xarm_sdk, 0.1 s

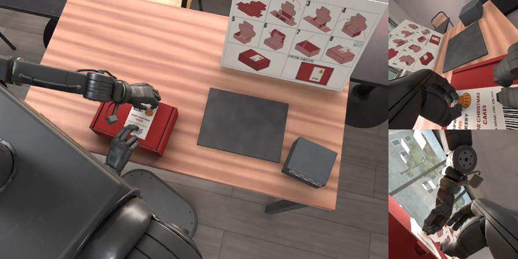R 241 86 910, 87 3 -48, 47 15 87, 27, tips 12 20 105, 20 58 105, 5 59 105, -8 34 55, -18 33 50. L 334 115 885, 1 -1 -100, -79 61 -1, 9, tips 14 -32 101, 17 -52 103, 4 -55 103, -11 -62 102, -23 -64 92. Base. Camera 138 -223 1812, 23 19 -95, 61 -80 -1
right.set_servo_cartesian([241.3, 86.1, 909.8, 119.2, 6.9, 95.8])
right.set_gripper_position(281)
right.move_thumb(12.4, 19.6, 104.6)
right.move_index(20.2, 58.4, 105.5)
right.move_middle(5.5, 59.2, 104.9)
right.move_ring(-8.3, 33.8, 55.5)
right.move_little(-18.1, 33.0, 50.1)
left.set_servo_cartesian([333.8, 115.5, 884.8, -179.3, 0.1, -127.4])
left.set_gripper_position(91)
left.move_thumb(13.9, -32.4, 101.0)
left.move_index(17.0, -52.3, 102.6)
left.move_middle(3.5, -55.0, 102.5)
left.move_ring(-10.5, -61.5, 102.4)
left.move_little(-22.9, -63.6, 91.9)
base.move(0.0, 0.0, 0.0)

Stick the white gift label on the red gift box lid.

right.set_servo_cartesian([238.2, 86.2, 910.7, 119.1, 6.9, 95.8])
right.set_gripper_position(282)
right.move_thumb(12.6, 19.6, 104.7)
right.move_index(20.2, 58.5, 105.5)
right.move_ring(-8.3, 33.8, 55.9)
right.move_little(-17.9, 33.0, 50.1)
left.set_servo_cartesian([331.9, 117.5, 880.2, -179.9, 0.2, -127.4])
left.set_gripper_position(372)
left.move_thumb(12.6, -17.6, 104.3)
left.move_index(18.0, -65.9, 106.2)
left.move_middle(3.5, -65.7, 106.1)
left.move_ring(-10.5, -61.6, 102.5)
left.move_little(-22.8, -63.5, 91.9)
base.move(-0.1, 0.1, 0.0)
